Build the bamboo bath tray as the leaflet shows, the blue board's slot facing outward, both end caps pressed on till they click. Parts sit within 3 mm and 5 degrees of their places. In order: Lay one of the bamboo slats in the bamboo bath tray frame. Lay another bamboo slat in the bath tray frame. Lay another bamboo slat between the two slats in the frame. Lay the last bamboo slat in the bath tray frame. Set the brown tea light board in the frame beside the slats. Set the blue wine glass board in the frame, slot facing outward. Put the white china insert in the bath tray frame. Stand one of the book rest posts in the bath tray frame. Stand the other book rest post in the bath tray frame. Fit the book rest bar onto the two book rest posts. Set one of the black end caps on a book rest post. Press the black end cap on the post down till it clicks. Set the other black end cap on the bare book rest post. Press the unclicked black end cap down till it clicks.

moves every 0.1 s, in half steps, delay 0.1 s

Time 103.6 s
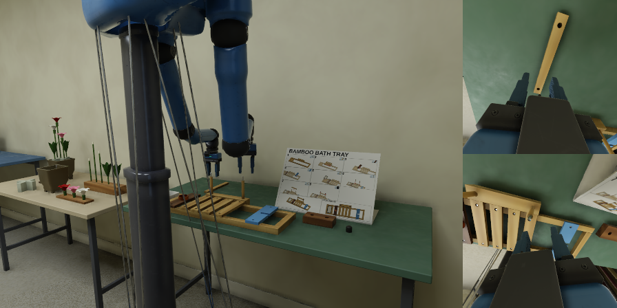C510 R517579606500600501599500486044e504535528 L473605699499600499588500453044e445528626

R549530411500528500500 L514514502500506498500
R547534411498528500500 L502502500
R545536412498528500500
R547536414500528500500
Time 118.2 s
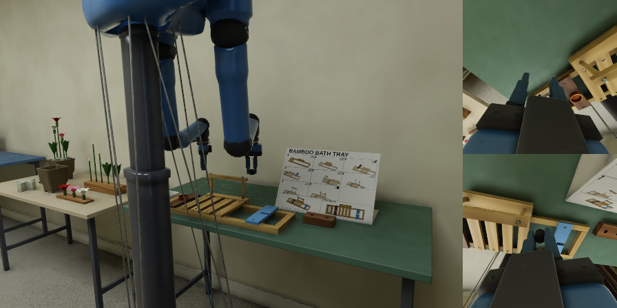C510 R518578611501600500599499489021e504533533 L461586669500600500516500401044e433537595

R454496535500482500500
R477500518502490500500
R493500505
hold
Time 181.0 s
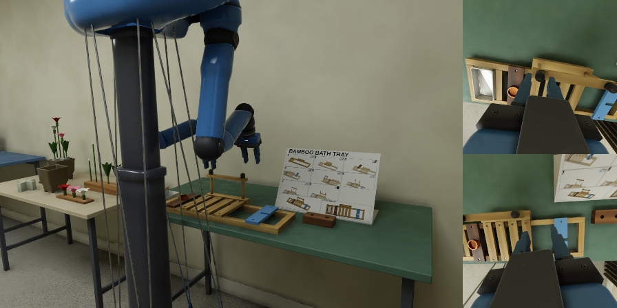C510 R522564596515594531591500458044e481533508 L473579638507599511586500448034e400537591

L503500504482500509500
L502500501489500508500
L500498500496500504500
hold
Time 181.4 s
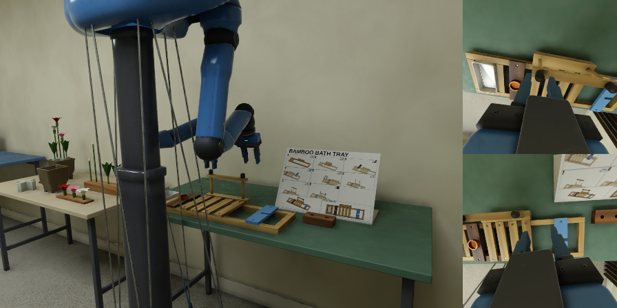C510 R522564596515594531591500458044e481533508 L473579639500600500585500448034e408537596

hold
hold
L500500500500500500466
hold
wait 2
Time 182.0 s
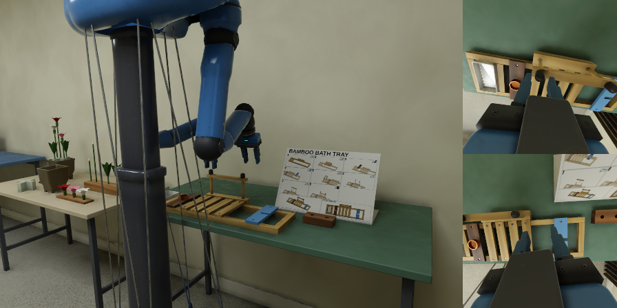C510 R522564596515594531591500458044e481533508 L473579639500600500585500448034e408537596

hold
hold
hold
hold
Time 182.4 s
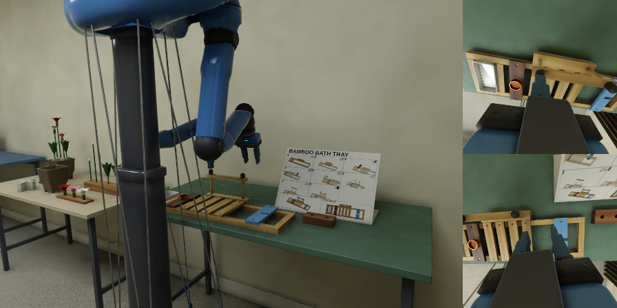C510 R522564596515594531591500458044e481533508 L473579639500600500585500448000e408537596

L498504499
L498512499
L500516500
L500516500501500498500
L498520499
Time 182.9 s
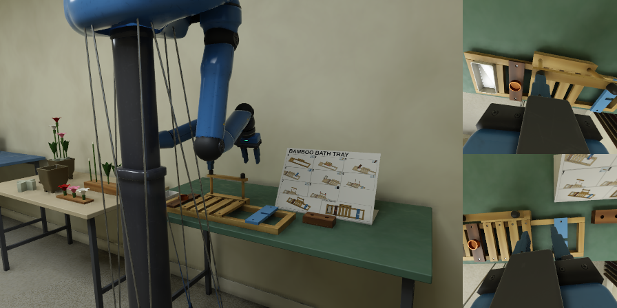C510 R522564596515594531591500458044e481533508 L473580639500600500585500448000e408537596

L498522499
L498520499
L497514501
L497504501
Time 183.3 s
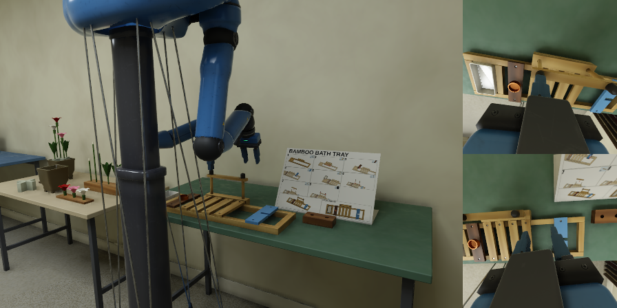C510 R521564595515594531591500458044e481532508 L473581639501600501585500448000e407537595

L497494501
L498490499
hold
L501496498
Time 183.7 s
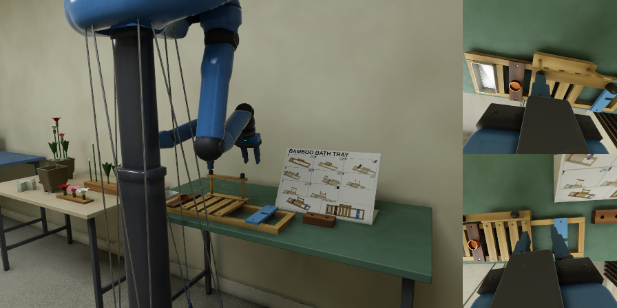C510 R522564596515594531591500458044e481533508 L473580639500600500585500448000e407537595

hold
hold
L500500500500500500536
hold
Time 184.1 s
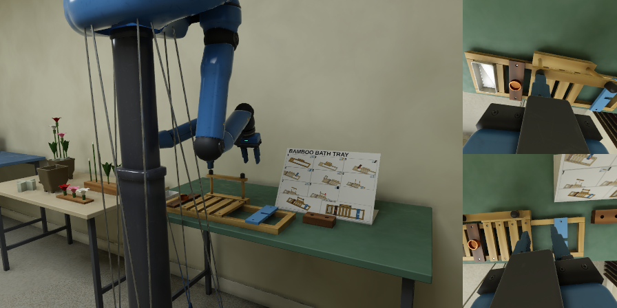C510 R522564596515594531591500458044e481533508 L473579639500600500585500448000e407537596

hold
L500498500
hold
hold
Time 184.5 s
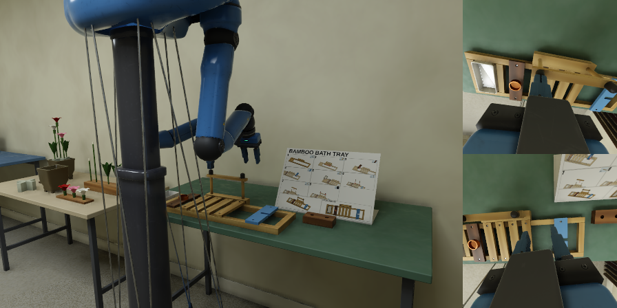C510 R522564596515594531591500458044e481533508 L473579639500600500585500448009e407537596

hold
hold
L500512500
L500534500
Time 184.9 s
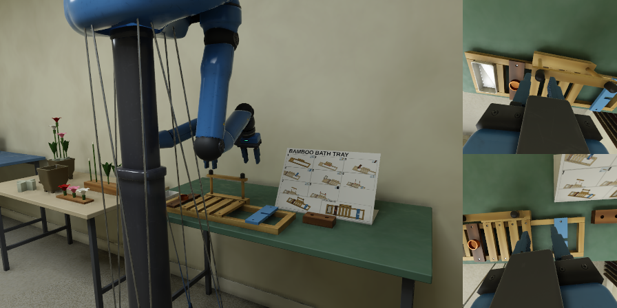C510 R522564596515594531591500458044e481533508 L473579639500600500585500448036e407537596

L500538500
L500520500
hold
hold
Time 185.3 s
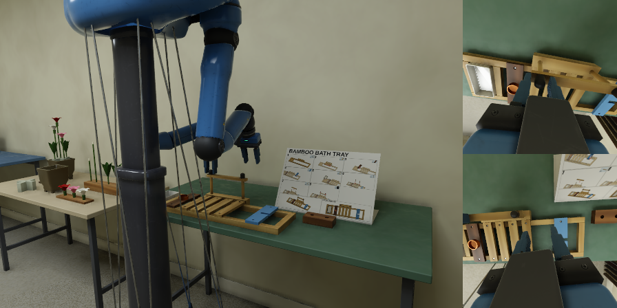C510 R522564596515594531591500458044e481533508 L473585639500600500585500448036e407537595

hold
hold
L498500499500500500464
hold
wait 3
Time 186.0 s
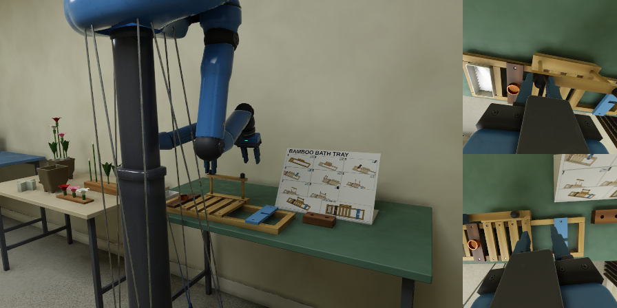C510 R522564596515594531591500458044e481533508 L473585639500600500585500448022e406537595

hold
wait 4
L502496501
L502494501
hold
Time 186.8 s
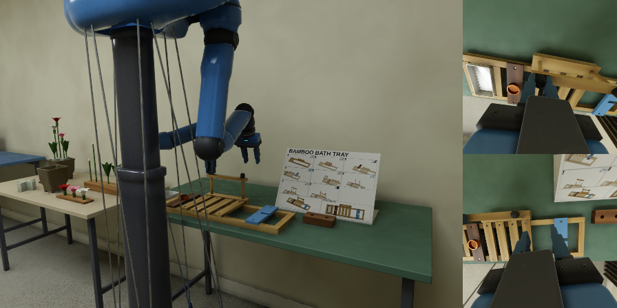C510 R522564596515594531591500458044e481533508 L473585639500600500585500448021e407537595

L500498500
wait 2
L500502500
L500506500
hold
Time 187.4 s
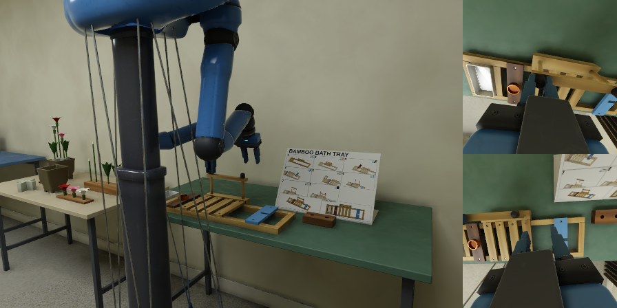C510 R522564596515594531591500458044e481533508 L473585639500600500585500448021e407537595

hold
L500500500500500500540
L500500500500500500540
L500500500500500500540
L500500500500500500540
L500500500500500500540
L500500500500500500538
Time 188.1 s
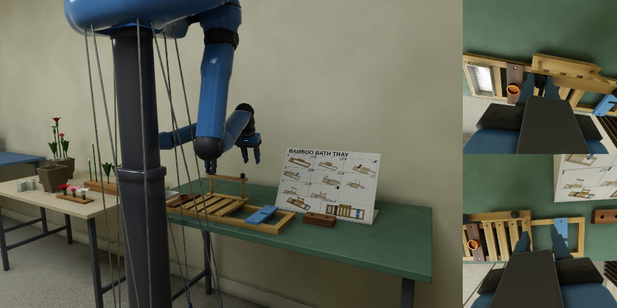C510 R522564596515594531591500458044e481533508 L473585639500600500585500448032e407537595

hold
hold
hold
hold
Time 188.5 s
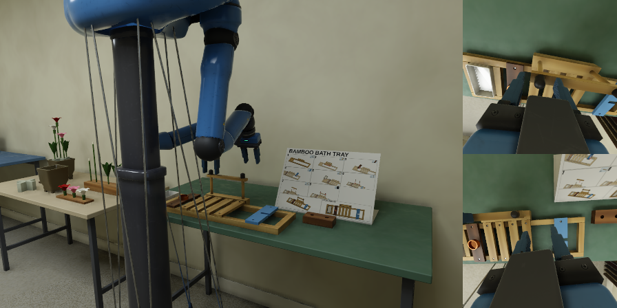C510 R522564596515594531591500458044e481533508 L473585639500600500585500448061e407537595

hold
hold
L500496500
L498476499
L498458499
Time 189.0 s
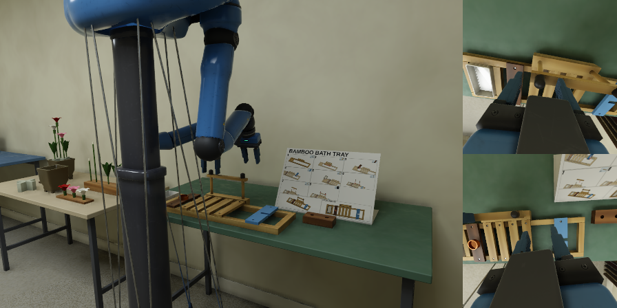C510 R522564596515594531591500458044e481533508 L473585639500600500585500448070e407537595

L494466490
L487486478
L475504461
L465516445
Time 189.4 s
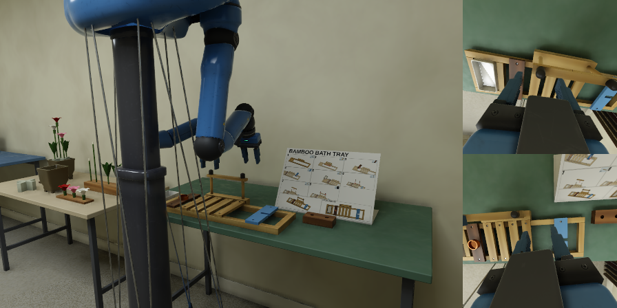C510 R522564596515594531591500458044e481533508 L472579637500600500585500448070e405537594

L458516432
L452510425
L454500426
L458490432
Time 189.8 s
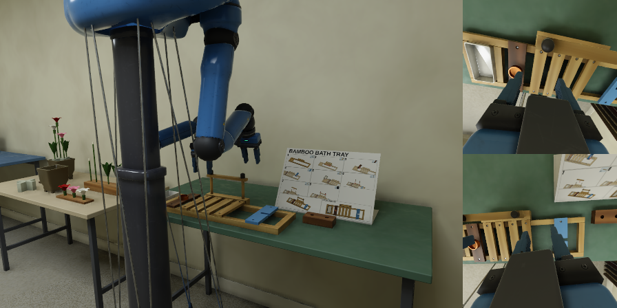C510 R522564596515594531591500458044e481533508 L463582622500600500585500448070e392536587

L465486445
L476488459
L487492478
hold
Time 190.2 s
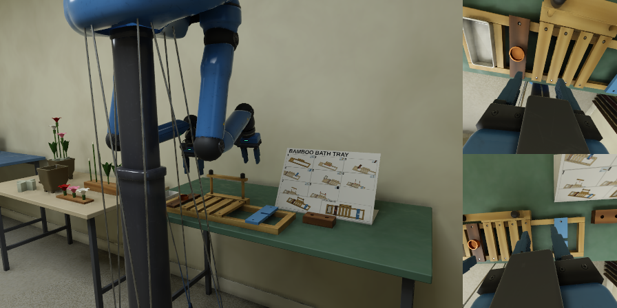C510 R522564596515594531591500458044e481533508 L455579610500600501585500448070e380534585

hold
hold
hold
hold
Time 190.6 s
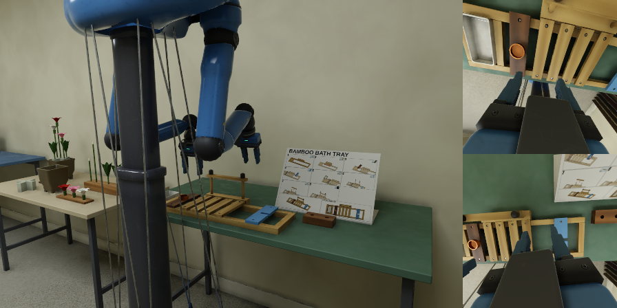C510 R522564596515594531591500458044e481533508 L454579609500600500585500448070e379534585

hold
hold
hold
hold
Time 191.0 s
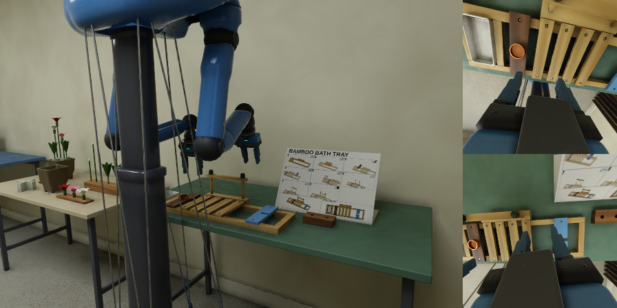C510 R522564596515594531591500458044e481533508 L454579609500600500585500448070e379534585

hold
hold
